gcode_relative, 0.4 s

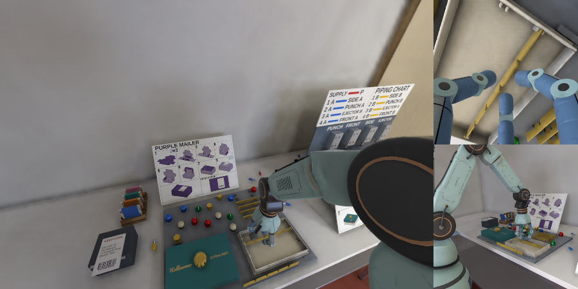R 398 38 913, -1 0 -100, 95 30 -1, 25, tips 0 -21 147, 17 11 147, -17 10 147. Base. Camera 65 210 1518, 86 0 -51, 0 -100 0

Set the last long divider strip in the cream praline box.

G91 G1 X-62.2 Y-2.0 Z15.0 A0.0 B0.0 C0.0 S27.7
